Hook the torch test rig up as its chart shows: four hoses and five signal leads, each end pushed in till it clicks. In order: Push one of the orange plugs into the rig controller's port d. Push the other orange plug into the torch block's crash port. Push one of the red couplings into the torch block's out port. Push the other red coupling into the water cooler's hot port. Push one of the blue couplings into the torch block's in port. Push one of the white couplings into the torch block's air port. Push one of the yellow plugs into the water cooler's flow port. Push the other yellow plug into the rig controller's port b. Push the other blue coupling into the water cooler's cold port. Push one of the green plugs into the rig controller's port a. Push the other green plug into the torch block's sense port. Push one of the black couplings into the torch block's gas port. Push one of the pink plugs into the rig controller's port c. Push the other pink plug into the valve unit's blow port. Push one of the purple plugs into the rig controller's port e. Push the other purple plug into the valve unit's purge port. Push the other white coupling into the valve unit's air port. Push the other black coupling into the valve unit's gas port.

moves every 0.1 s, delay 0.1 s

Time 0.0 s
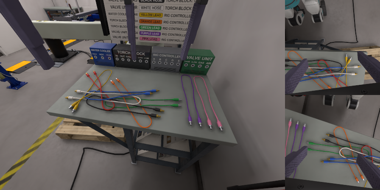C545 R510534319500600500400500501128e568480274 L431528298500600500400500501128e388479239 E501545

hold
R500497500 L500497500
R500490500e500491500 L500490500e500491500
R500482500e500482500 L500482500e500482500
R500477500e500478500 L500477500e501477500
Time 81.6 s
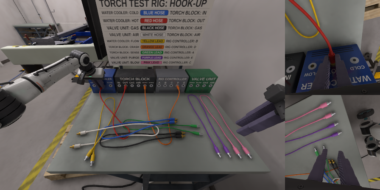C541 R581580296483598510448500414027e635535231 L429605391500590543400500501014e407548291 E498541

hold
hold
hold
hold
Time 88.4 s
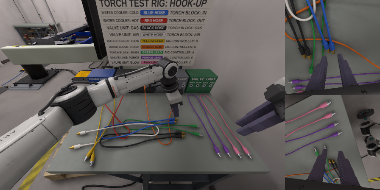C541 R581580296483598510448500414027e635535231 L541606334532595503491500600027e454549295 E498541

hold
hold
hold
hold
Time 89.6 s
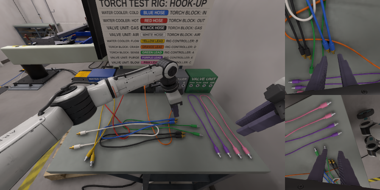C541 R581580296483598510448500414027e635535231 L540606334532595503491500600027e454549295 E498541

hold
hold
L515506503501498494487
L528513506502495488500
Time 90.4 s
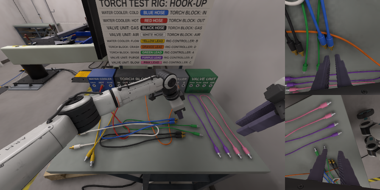C541 R581580296483598510448500414027e635535231 L550617336543590506486500599014e456558293 E498541

L498508500
L499502500
hold
L500500500500500500486
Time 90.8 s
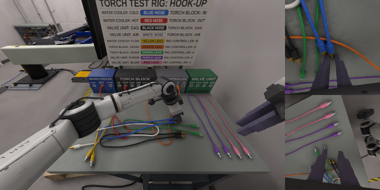C541 R581580296483598510448500414027e635535231 L549620336543590507486499599014e456560292 E498541

hold
hold
hold
hold
hold
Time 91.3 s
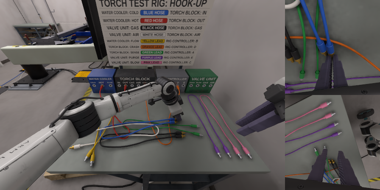C541 R581580296483598510448500414027e635535231 L549620336543590507486499599005e455560292 E498541

L501500501
L503499504
L506498508
L505499512
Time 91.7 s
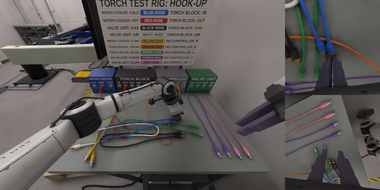C541 R581580296483598510448500414027e635535231 L550620337543590507486499599005e458559292 E498541

L504501512500500500518
L502501507
hold
hold
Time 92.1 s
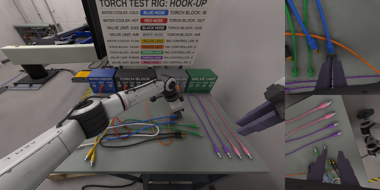C541 R581580296483598510448500414027e635535231 L551620341543590506486500599007e462558291 E498541

hold
hold
L499500500
L494500500
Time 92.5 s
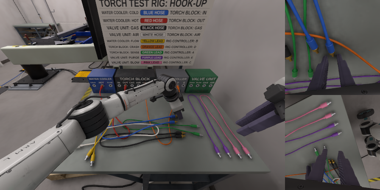C541 R581580296483598510448500414027e635535231 L551620341543590507486500599023e462558291 E498541

L489500499
L486501498
L486501497e481500505
L486500497e481500504
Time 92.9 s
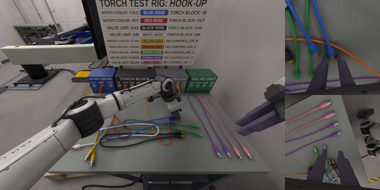C541 R581580296483598510448500414027e635535231 L547620340543590507486499599023e457559292 E498541

L487499498
L492500499
L497500500
hold
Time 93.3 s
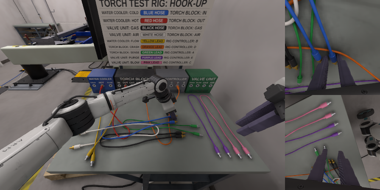C541 R581580296483598510448500414027e635535231 L542620340543590507485499599023e450559294 E498541

L500501499500500500477
hold
L500500500
hold
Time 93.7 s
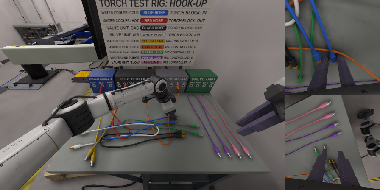C541 R581580296483598510448500414027e635535231 L542621339543590507486499599023e450560294 E498541

hold
hold
hold
hold
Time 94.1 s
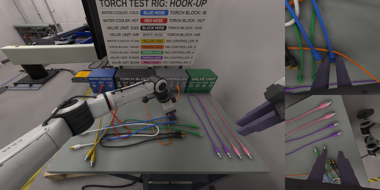C541 R581580296483598510448500414027e635535231 L542620339543590507486499599015e450560294 E498541

hold
hold
hold
hold
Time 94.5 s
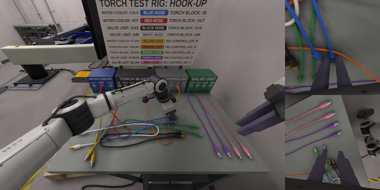C541 R581580296483598510448500414027e635535231 L542620339543590507486499599015e450560294 E498541

hold
hold
hold
L500483500
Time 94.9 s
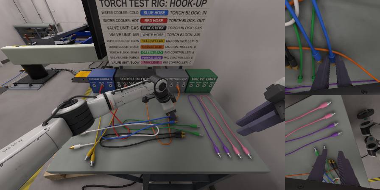C541 R581580296483598510448500414027e635535231 L542620339543590507486499599015e450560294 E498541

L498466501500499500500
L487455505500494499500
L475455510500488499500
L459466517500481498500e459485505
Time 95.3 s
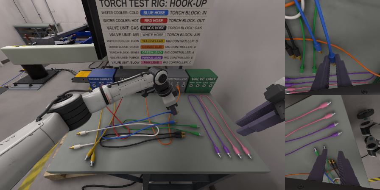C541 R581580296483598510448500414027e635535231 L539606341544589510479499598015e443553296 E498541

L447481521500476497500
L442489523500474497500
L441491524501473497500
L441494524501472498500
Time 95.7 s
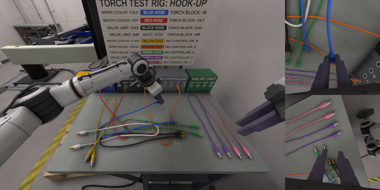C541 R581580296483598510448500414027e635535231 L516597350541587527446499584015e422551295 E498541

L441497524501472498500
L441499524502473498500e469499490
L441502524502473499500e471498489
L441505524502472499500e477500490
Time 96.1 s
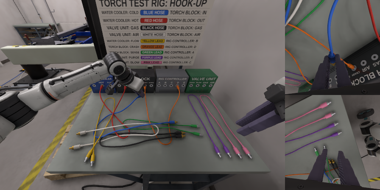C541 R581580296483598510448500414027e635535231 L493595360531585542419500559015e410551292 E498541

L442507524503472499500e482503491
L443508525503473499500e487503493
L448510526503475500500
L465512529502482500500
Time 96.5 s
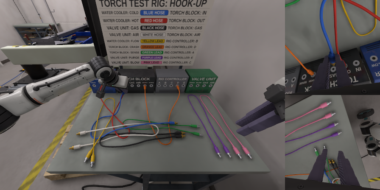C541 R581580296483598510448500414027e635535231 L468598370512583554402501521015e402552288 E498541

L483514531501490500500
L495514529501495501500
L500511523501497501500
L501506513
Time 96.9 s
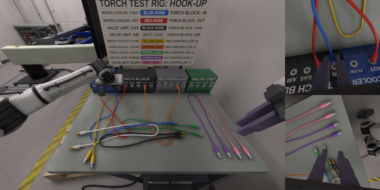C541 R581580296483598510448500414027e635535231 L458604383501582557400500502015e406554289 E498541

hold
hold
hold
hold
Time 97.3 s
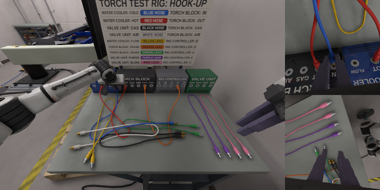C541 R581580296483598510448500414027e635535231 L458605386500582558400500500015e409555291 E498541

hold
hold
hold
hold
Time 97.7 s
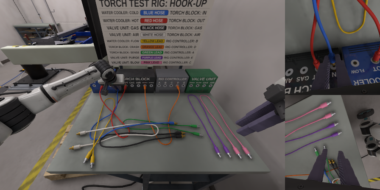C541 R581580296483598510448500414027e635535231 L458606386500582558400500501015e409555291 E498541

hold
hold
hold
hold
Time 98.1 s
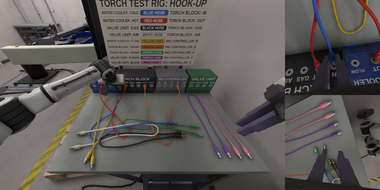C541 R581580296483598510448500414027e635535231 L458606386500582558400500501015e409555291 E498541

L500501502
L500501504501501500500
L500500505
L499500505
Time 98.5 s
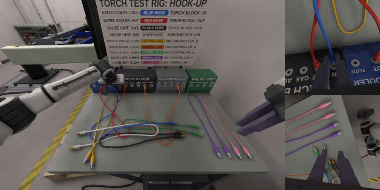C541 R581580296483598510448500414027e635535231 L458606387501582558400500501015e410555291 E498541

L500500506
L500500506
L500501507
L500501507
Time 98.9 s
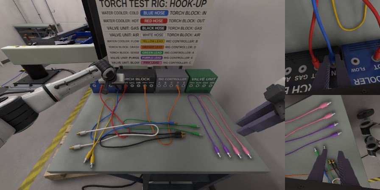C541 R581580296483598511448500414027e635535231 L458606389501582558400500501015e411555292 E498541

L500501508
L500501508
L500501510
L500501512
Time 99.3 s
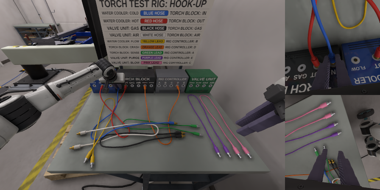C541 R581580296483598511448500414027e635535231 L458606391501582557400500501015e413554293 E498541

L500501513
L500501512
L500501514
L500503502500500500500
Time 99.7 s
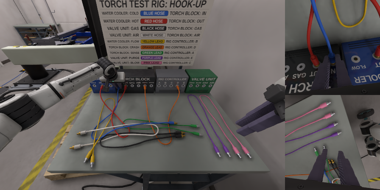C541 R581580296483598511448501414027e635535232 L458606393500583556400500501015e416554294 E498541

L500502502502500500500
hold
hold
hold
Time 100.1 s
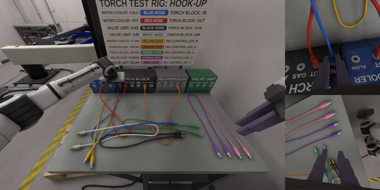C541 R581580296483598510448500414027e635535231 L458606392500582557400500501015e414554293 E498541

hold
L501501503501501500500
L501501501502501499500
L501501500
